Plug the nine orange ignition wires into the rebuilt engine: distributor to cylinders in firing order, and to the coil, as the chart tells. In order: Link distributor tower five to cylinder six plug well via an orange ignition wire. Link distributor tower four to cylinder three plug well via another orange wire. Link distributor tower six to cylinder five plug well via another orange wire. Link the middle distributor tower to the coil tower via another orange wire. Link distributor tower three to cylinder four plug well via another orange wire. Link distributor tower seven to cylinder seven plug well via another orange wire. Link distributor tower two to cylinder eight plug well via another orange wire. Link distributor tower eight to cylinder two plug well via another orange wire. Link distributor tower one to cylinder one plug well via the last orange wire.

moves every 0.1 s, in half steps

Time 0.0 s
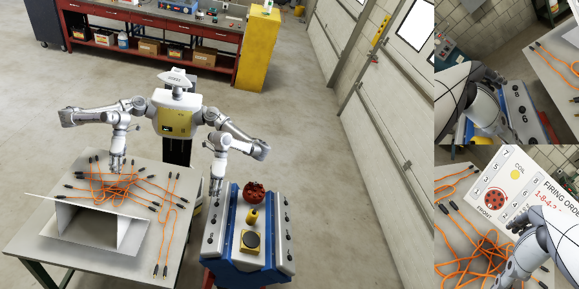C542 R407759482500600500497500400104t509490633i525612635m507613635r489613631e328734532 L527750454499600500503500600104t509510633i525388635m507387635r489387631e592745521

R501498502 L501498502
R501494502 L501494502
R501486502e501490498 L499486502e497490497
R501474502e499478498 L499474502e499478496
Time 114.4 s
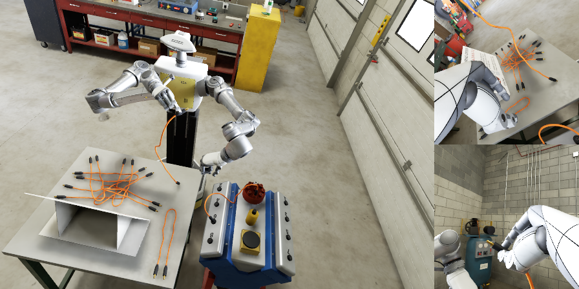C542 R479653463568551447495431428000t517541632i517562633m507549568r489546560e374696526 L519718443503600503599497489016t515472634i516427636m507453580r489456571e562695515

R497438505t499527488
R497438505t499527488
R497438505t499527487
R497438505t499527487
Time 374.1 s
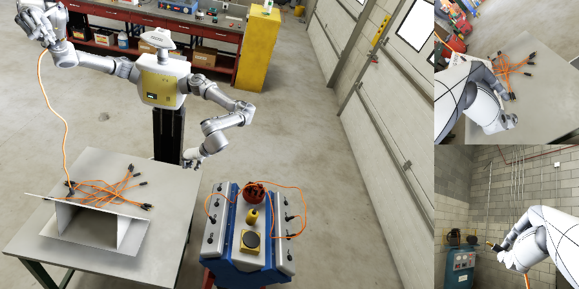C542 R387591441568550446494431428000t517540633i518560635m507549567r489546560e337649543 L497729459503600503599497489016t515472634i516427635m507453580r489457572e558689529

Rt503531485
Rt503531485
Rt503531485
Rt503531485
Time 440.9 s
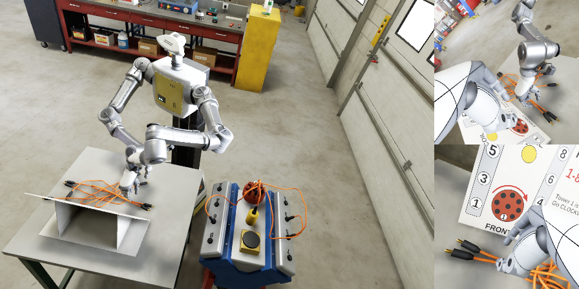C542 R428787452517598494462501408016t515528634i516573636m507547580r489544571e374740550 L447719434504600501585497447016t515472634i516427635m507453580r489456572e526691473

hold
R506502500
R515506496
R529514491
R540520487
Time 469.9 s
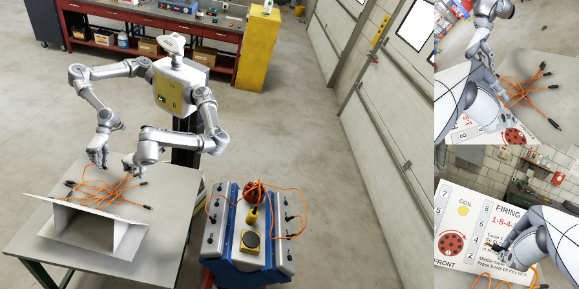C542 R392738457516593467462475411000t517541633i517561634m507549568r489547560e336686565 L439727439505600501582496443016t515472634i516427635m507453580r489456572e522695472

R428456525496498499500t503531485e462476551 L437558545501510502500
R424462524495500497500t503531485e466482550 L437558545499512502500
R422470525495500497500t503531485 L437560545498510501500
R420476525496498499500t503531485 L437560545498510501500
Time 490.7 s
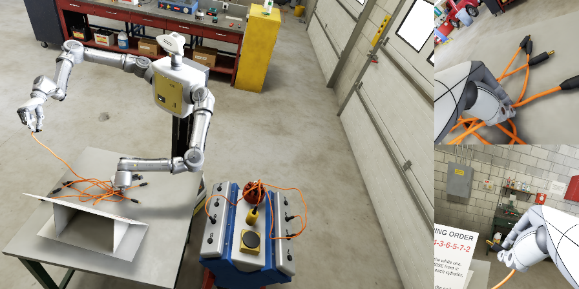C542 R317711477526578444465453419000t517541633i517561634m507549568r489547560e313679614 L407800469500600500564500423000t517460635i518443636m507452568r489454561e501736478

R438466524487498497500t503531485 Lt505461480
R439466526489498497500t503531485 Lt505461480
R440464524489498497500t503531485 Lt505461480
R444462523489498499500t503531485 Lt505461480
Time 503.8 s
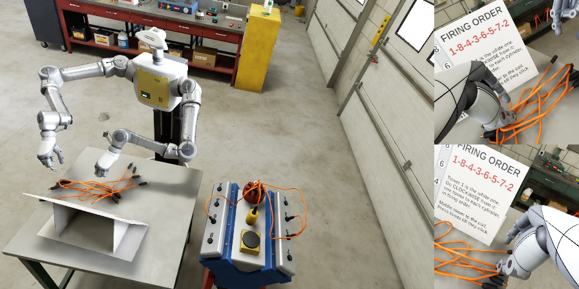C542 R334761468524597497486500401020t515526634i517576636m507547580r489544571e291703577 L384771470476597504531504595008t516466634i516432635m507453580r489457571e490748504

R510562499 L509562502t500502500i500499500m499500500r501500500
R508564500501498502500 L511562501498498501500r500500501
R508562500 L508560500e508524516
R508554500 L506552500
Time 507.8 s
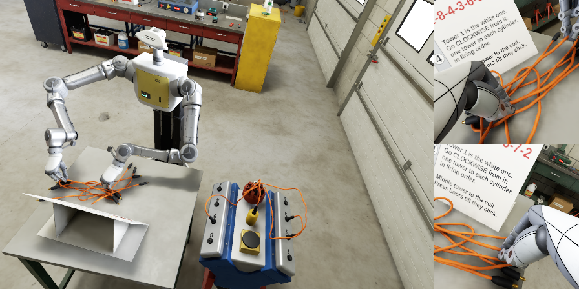C542 R336786467524597497486500401000t517542635i518554635m507547570r489545562e295719575 L386795470476597503530505595000t518454634i518445635m507453572r489456564e493759512

Rt505537481m500501498 L514468496502500499500t504464481m500500497r500499497
Rt505537481m500501498r500502499 L515466496t504464481m500499497
Rt505537481 L517464494t504464481r500499498e511478485
Rt505537481 L519464493t504464481r500499499e513478486
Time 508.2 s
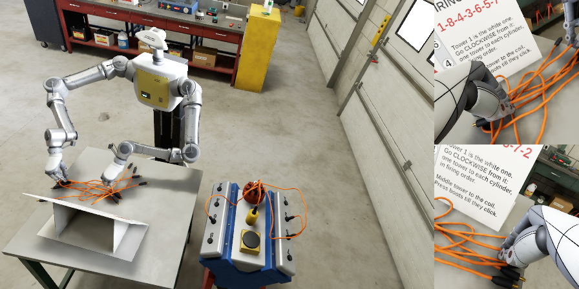C542 R336786467524597497486500401000t517542635i518554635m507548568r489547560e295719575 L389788468476597503530504595000t518454634i518445635m507452568r489454560e495756510

Rt505537481 L520466491t504464481m500499499e513480488
Rt505537481 L519470493t504464481r500499500e512482491
Rt505537481 L519472493t504464481e512484491
Rt505537481 L514478496t504464481e508488492
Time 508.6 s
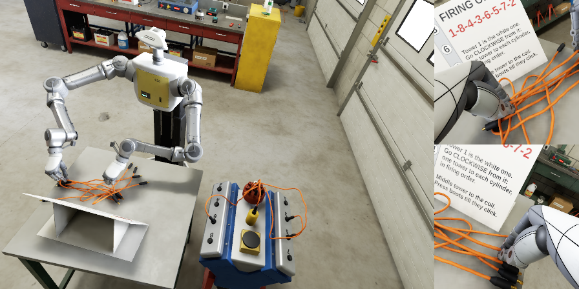C542 R336787467524597497486500401000t517542635i518554635m507548567r489547560e295718575 L393783466476597504530504595000t518454634i518445635m507451568r489453560e498752508

Rt505537481 L508486498t504464481
Rt505537481 Lt504464481
Rt505537481 Lt504464481
Rt505537481 Lt504464481
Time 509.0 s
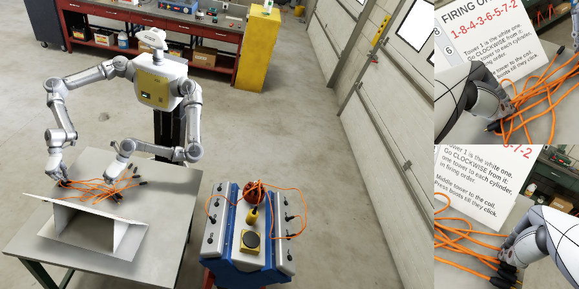C542 R336786467524597497486500401000t517542635i518554635m507548567r489547560e295719576 L393782466476597504530504595000t518454634i518445635m507451568r489453560e499751507

Rt505537481 Lt504464481
R501498504t505537481 L502496501t504464481
R495498503t505537481 L504492501t504464481
R487496505t505537481 L504488499t504464481
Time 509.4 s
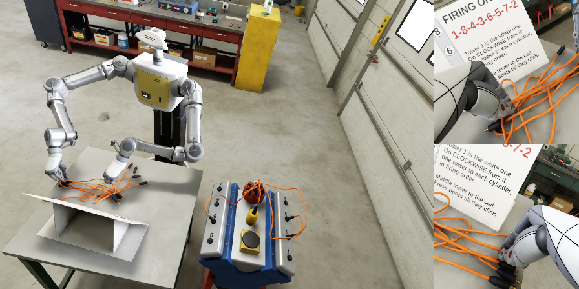C542 R335786467524597497487500401000t517542635i518554635m507548567r489547560e295719576 L394781466476597504530504595000t518454634i518445635m507451568r489453560e499751507

R475496508t505537481 L504484499t504464481
R468496510t505537481 L506484498498498501500t504464481
R462496512t505537481 L506486498t504464481
R462496512t505537481 L502490501t504464481
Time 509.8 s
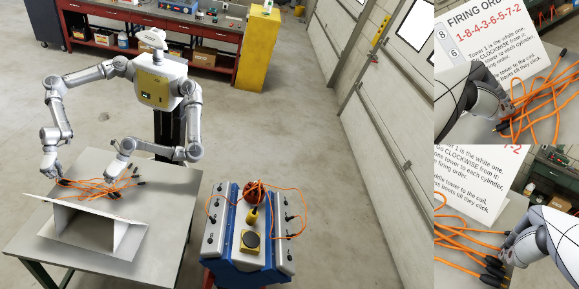C542 R328786469525597497487500401000t517542635i518554635m507548567r489547560e293717578 L394778465476597503529505596000t518454634i518445635m507451568r489453560e500750507

R462496512t505537481 L502494501t504464481
R461496510499498502500t505537481 Lt504464481
R461496510t505537481 L502498501t504464481
R464494511t505537481 Lt504464481
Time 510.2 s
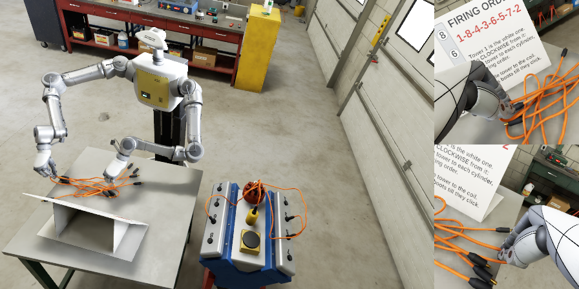C542 R320786470524597496487499401000t517542635i518554635m507548567r489547560e291715581 L394778465476597503529504596000t518454634i518445635m507451568r489453560e500750506

R464494511t505537481 Lt504464481
R470496510t505537481e498486499 Lt504464481
R477496508t505537481 Lt504464481
R485496506t505537481 Lt504464481
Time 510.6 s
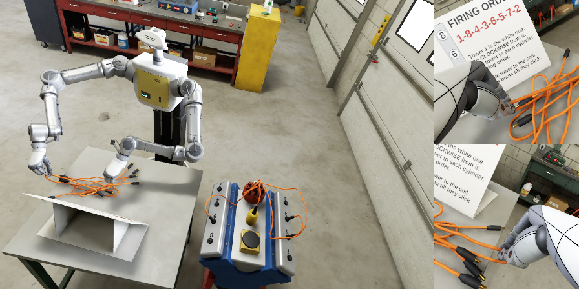C542 R314785472524597496487499401000t517542635i518554635m507548567r489547560e289712583 L394778465476597503529504596000t518454634i518445635m507451568r489453560e500750506

R495496503t505537481 Lt504464481
Rt505537481 Lt504464481
Rt505537481 Lt504464481
Rt505537481 Lt504464481
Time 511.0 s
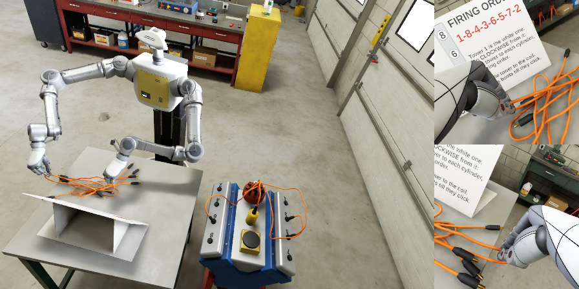C542 R313785472524597496487499401000t517542635i518554635m507548567r489547560e289712584 L394778465476597503529504596000t518454634i518445635m507451568r489453560e500750506

Rt505537481 Lt504464481
Rt505537481 Lt504464481
Rt505537481 Lt504464481
Rt505537481 L504498499t504464481
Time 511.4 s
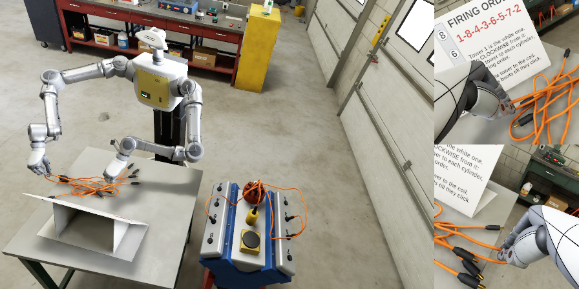C542 R313785472524597496487499401000t517542635i518554635m507548567r489547560e289712584 L394778465476597503529504596000t518454634i518445635m507451568r489453560e500750506

Rt505537481 L506500492t504464481
Rt505537481 L511502485t504464481
Rt505537481 L514504476501502502500t504464481
Rt505537481 L518508466t504464481
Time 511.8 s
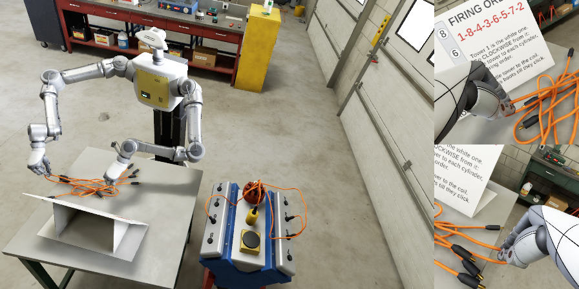C542 R313785472524597496487499401000t517542635i518554635m507548567r489547560e289712584 L396779462476597503530504595000t518454634i518445635m507451568r489453560e501749506

Rt505537481 L520512464t504464481
R502498501t505537481 L519516468t504464481
Rt505537481 L514522474t504464481
Rt505537481 L509526479t504464481
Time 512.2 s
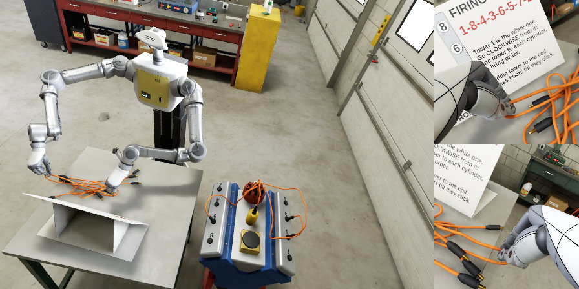C542 R313785472524597496487499401000t517542635i518554635m507548567r489547560e289712584 L399784454476597504530504595000t518454634i518445635m507451568r489453560e503749507

Rt505537481 L508528483t504464481
Rt505537481 L509524485t504464481
Rt505537481 L508518490t504464481
Rt505537481 L505510495t504464481
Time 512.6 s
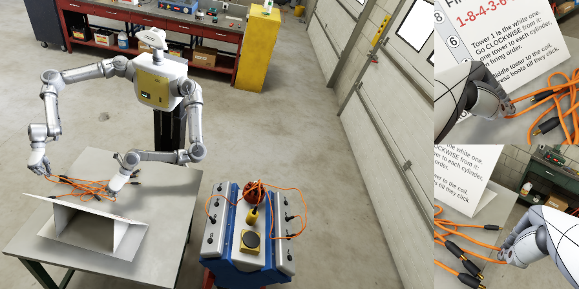C542 R313785472524597496487499401000t517542635i518554635m507548567r489547560e289712584 L400789451475597503530504595000t518454634i518445635m507451568r489453560e503751508

Rt505537481 Lt504464481
Rt505537481 L502500499t504464481
Rt505537481 Lt504464481
Rt505537481 L502498501t504464481
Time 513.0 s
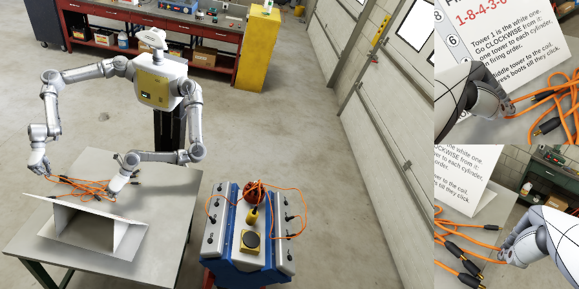C542 R313785472524597496487499401000t517542635i518554635m507548567r489547560e289712584 L400789451475597503530504595000t518454634i518445635m507451568r489453560e503751508

Rt505537481 Lt504464481
Rt505537481 Lt504468484i506531483m500501501r500501501
Rt505537481 Lt501485493i502514493m500501505r500502505
Rt505537481 Lt499506499i499491501m500502511r500500507
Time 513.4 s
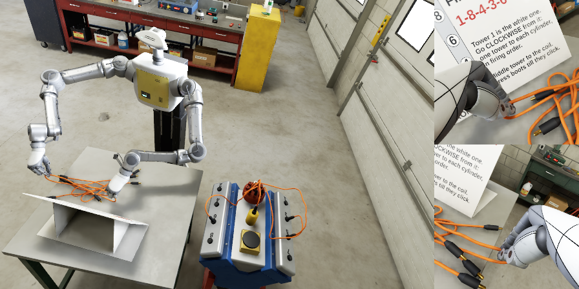C542 R313785472524597496487499401000t517542635i518554635m507548567r489547560e289712584 L400789451475597503530504595000t518455635i518445635m507452569r489454562e503751508

Rt505537481 Lt498513500i498485500m500500509r500502509
Rt505537481 Lt497515500i498484500m500499505r500502507
Rt505537481 Lt498511501i499490500m500500502
Rt505537481 Lt500503500i500497500m500500502
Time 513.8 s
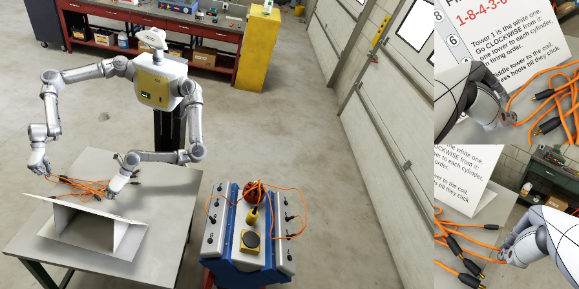C542 R313785472524597496487499401000t517542635i518554635m507548567r489547560e289712584 L400789451475597503530504595012t515469634i516430635m507452579r489457571e503751508

Rt505537481
Rt505537481 Li500501500m500500501
Rt505537481
Rt505537481
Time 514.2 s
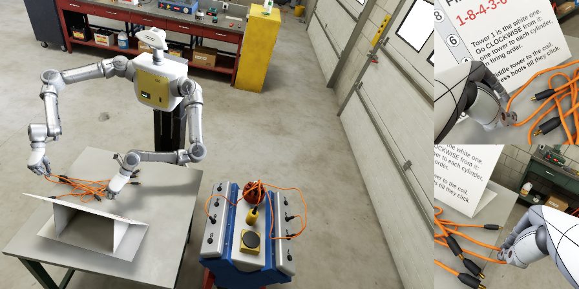C542 R313785472524597496487499401000t517542635i518554635m507548567r489547560e289712584 L400789451475597503530504595011t515468634i517430635m507452580r489457571e503751508

Rt505537481 L502496501
Rt505537481 L502488501e498488492
Rt505537481 L502476501
Rt505537481 L501464502499500498500
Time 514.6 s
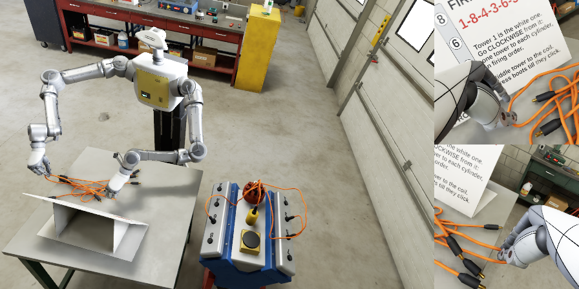C542 R313785472524597496487499401000t517542635i518554635m507548567r489547560e289712584 L401786451475597503530504595011t515468634i517430635m507452580r489457571e504750507

Rt505537481 L501452504
Rt505537481 L500448506499504498500
Rt505537481 L499454513498512499500
Rt505537481 L497462519496522499500
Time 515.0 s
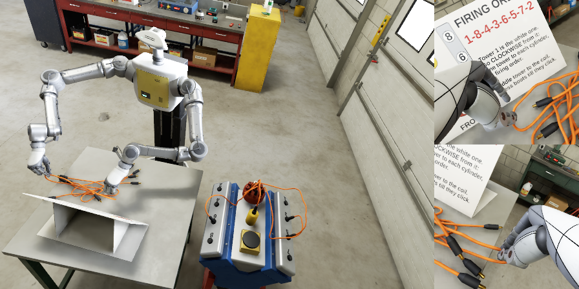C542 R313785472524597496487499401000t517542635i518554635m507548567r489547560e289712584 L400777453477597503535505593011t515468634i517430635m507452580r489457571e504745505

Rt505537481 L497470528494530500500
Rt505537481 L496478532492534500500
Rt505537481 L495480534492538500500
Rt505537481 L493480535491538498500e518470491
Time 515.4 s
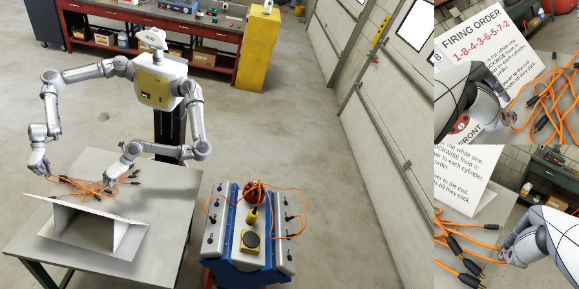C542 R313785472524597496487499401000t517542635i518554635m507548567r489547560e289712584 L399772459478598503557510581011t515468634i517430635m507452580r489457571e508741504

Rt505537481 L493480535491538498500
Rt505537481 L492484533494538500500
Rt505537481 L493492529494538500500
Rt505537481 L494496524494538500500
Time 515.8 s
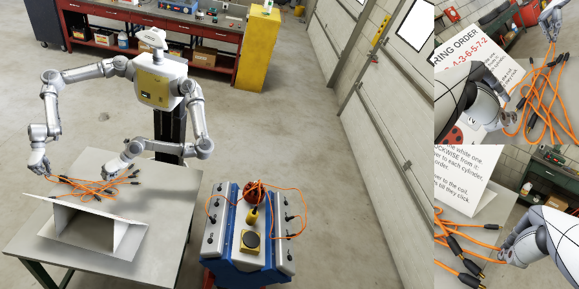C542 R313785472524597496487499401000t517542635i518554635m507548567r489547560e289712584 L397770465481598502577514562011t515468634i517430635m507452580r489457571e511735502

Rt505537481 L493502522493538498500
Rt505537481 L491508521493538498500
Rt505537481 L490508519493538498500
Rt505537481 L492506519493538498500
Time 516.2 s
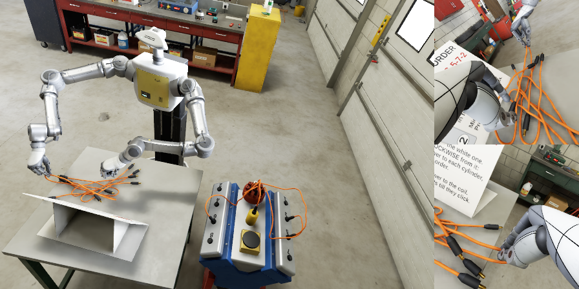C542 R313785472524597496487499401000t517542635i518554635m507548567r489547560e289712584 L394772469483599502591515538011t515468634i517430635m507452580r489457571e512730500

Rt505537481 L493506520495538497500
Rt505537481 L493508520495538497500
Rt505537481 L493506520493536498500
Rt505537481 L494506516496530499500
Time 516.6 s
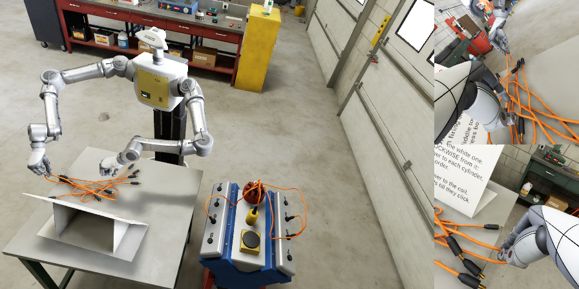C542 R313785472524597496487499401000t517542635i518554635m507548567r489547560e289712584 L393773473486599501598514512011t515468634i517430635m507452580r489457571e510725498

Rt505537481 L495502512498522499500
Rt505537481 L498502509499512498500
Rt505537481
Rt505537481
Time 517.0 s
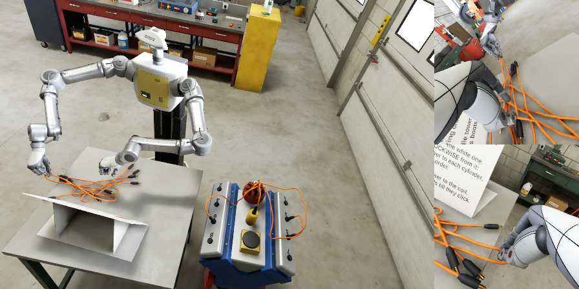C542 R313785472524597496487499401000t517542635i518554635m507548567r489547560e289712584 L392774474487599502599513504011t515468634i517430635m507452580r489457571e508723497

Rt505537481
Rt505537481
Rt505537481
Rt505537481
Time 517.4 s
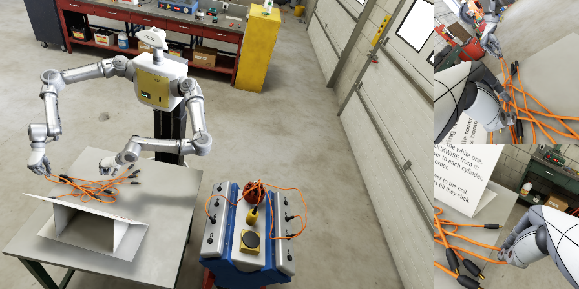C542 R313785472524597496487499401000t517542635i518554635m507548567r489547560e289712584 L392774474487599502599513504011t515468634i517430635m507452580r489457571e508723497

Rt505537481 L500500500498502501500
Rt505537481 L495508495498504499500
Rt505537481 L486518487498510494500
Rt505537481 L478530479497514490500
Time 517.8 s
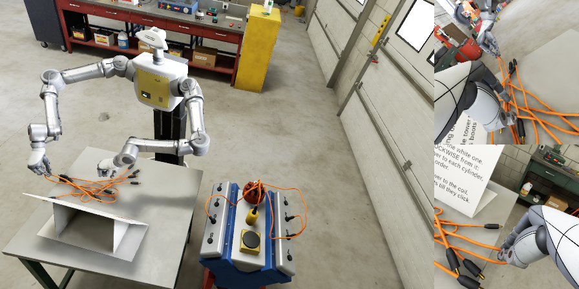C542 R313785472524597496487499401000t517542635i518554635m507548567r489547560e289712584 L390777471489599502599511499011t515468634i517430635m507452580r489457571e505723496

Rt505537481 L470538473497518488500
Rt505537481 L467542469497520488500
Rt505537481 L470542471497518488500
Rt505537481 L477538477496514491500
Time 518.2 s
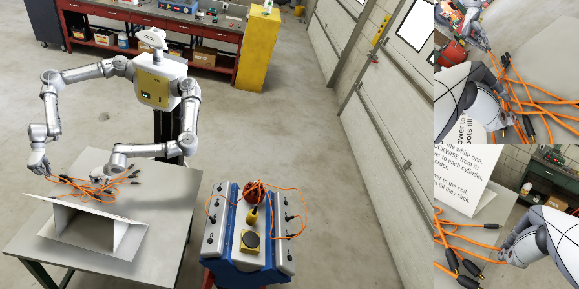C542 R313785472524597497487500401000t517542635i518554635m507548567r489547560e289712584 L384786465498600501599502486011t515468634i517430635m507452580r489457571e491724494

Rt505537481 L486536485497510495500
Rt505537481 L494534491
Rt505537481 L499530498
Rt505537481 L504520499
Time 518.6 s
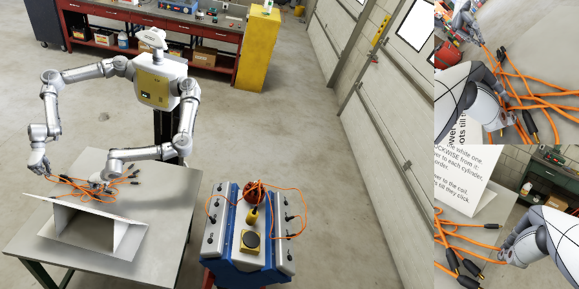C542 R313785472524597496487499401000t517542635i518554635m507548567r489547560e289712584 L382793463499600500599501483011t515468634i517430635m507452580r489457571e484727495

Rt505537481 L502512501
Rt505537481
Rt505537481
Rt505537481
Rt505537481
Rt505537481 L502498501
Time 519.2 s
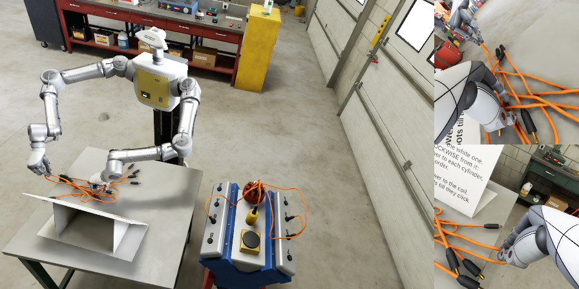C542 R313785472524597496487499401000t517542635i518554635m507548567r489547560e289712584 L382795463499600500599501483011t515468634i517430635m507452580r489457571e484728495

Rt505537481 L502502501
Rt505537481 L502506501
Rt505537481 L503512503499500498500
Rt505537481 L503516503
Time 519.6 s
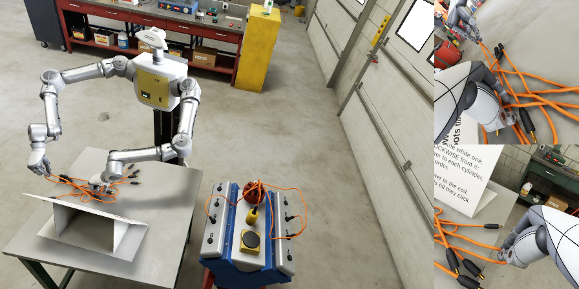C542 R313785472524597496487499401000t517542635i518554635m507548567r489547560e289712584 L382797463500600500599500483011t515468634i517430635m507452580r489457571e483729495

Rt505537481 L503518503
Rt505537481 L504514501
Rt505537481 L503510503
Rt505537481 L503506503
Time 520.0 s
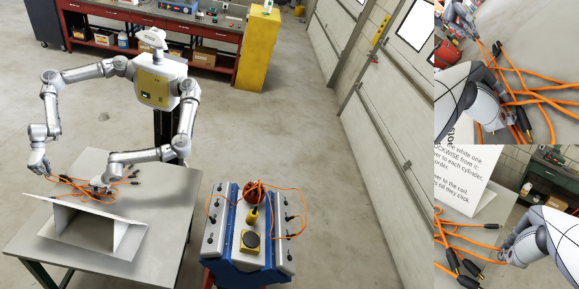C542 R313785472524597496487499401000t517542635i518554635m507548567r489547560e289712584 L383800463500600500599500483011t515468634i517430635m507452580r489457571e483730496

Rt505537481
Rt505537481
Rt505537481
Rt505537481
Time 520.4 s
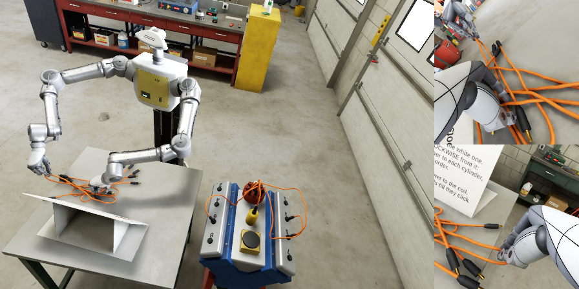C542 R313785472524597496487499401000t517542635i518554635m507548567r489547560e289712584 L383800463500600500599500483011t515468634i517430635m507452580r489457571e483731496

Rt505537481 Li499500500
Rt505537481 Lt501497500i500503500
Rt505537481 Lt500496500i500504500
Rt505537481 Lt501496500i501505500
